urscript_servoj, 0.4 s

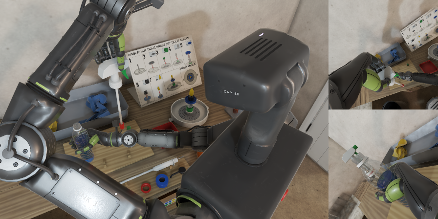R joints 37 1 -45 61 63 -6 47, 619 138 927, 19 97 -14, 98 -19 0, 32, tips 15 17 125, 21 69 126, 4 60 126, -12 64 122, -27 90 109. L joints 123 22 -66 91 92 -101 58, 418 25 1351, 0 -6 -100, -96 28 -2, 22, tips 18 -27 124, 22 -65 126, 4 -63 125, -12 -61 121, -27 -60 109. Torso joints 453. Base. Camera -39 350 1694, 48 -55 -68, -75 -67 1
servoj([0.6444, 0.0100, -0.7914, 1.0643, 1.1053, -0.1084, 0.8273]) # right
rq_move(169) # right
set_thumb([0.015, 0.017, 0.125]) # right
set_index([0.021, 0.069, 0.126]) # right
set_middle([0.004, 0.060, 0.126]) # right
set_ring([-0.012, 0.064, 0.122]) # right
set_little([-0.027, 0.090, 0.109]) # right
servoj([2.1522, 0.3895, -1.1574, 1.5932, 1.6091, -1.7600, 1.0146]) # left
rq_move(198) # left
set_thumb([0.018, -0.027, 0.124]) # left
set_index([0.022, -0.065, 0.126]) # left
set_middle([0.004, -0.063, 0.125]) # left
set_ring([-0.012, -0.061, 0.121]) # left
set_little([-0.027, -0.060, 0.109]) # left
set_torso([0.453])
set_base([0.000, 0.000, 0.0000])

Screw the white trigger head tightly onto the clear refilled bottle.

rq_move(183) # right
set_thumb([0.015, 0.018, 0.124]) # right
set_index([0.021, 0.067, 0.126]) # right
set_middle([0.004, 0.052, 0.125]) # right
set_ring([-0.012, 0.065, 0.122]) # right
set_little([-0.027, 0.091, 0.109]) # right
rq_move(237) # left
set_thumb([0.019, -0.058, 0.112]) # left
set_index([0.020, -0.045, 0.119]) # left
set_middle([0.004, -0.055, 0.122]) # left
set_ring([-0.012, -0.057, 0.119]) # left
set_little([-0.027, -0.059, 0.109]) # left
set_base([0.000, 0.000, -0.0001])
